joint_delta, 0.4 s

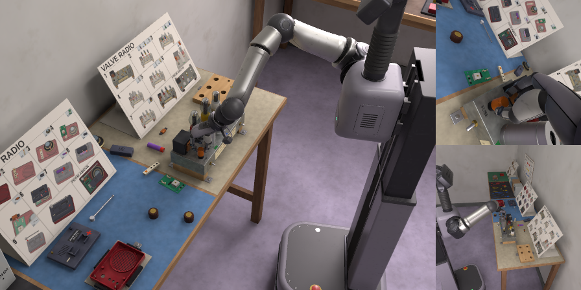R joints 116 1 51 89 -104 -51 96, 539 103 121, 0 0 -100, 100 2 0, 8, tips 11 24 105, 15 52 106, 6 37 58, -8 35 53. Torso joints 768. Base. Camera 311 1227 1289, 11 -70 -71, -99 -16 1

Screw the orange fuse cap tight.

R500500500500501500500506t502496500i497506500m500500499r500500500 B500500500
